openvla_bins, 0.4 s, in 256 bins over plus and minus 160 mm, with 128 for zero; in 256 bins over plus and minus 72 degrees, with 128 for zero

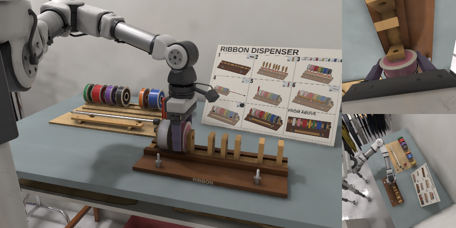R 31 67 778, 2 94 34, -34 32 -88, 83. Base. Camera 383, -2 -94 -33

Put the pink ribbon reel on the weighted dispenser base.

128 127 128 128 128 128 235 128 128 128
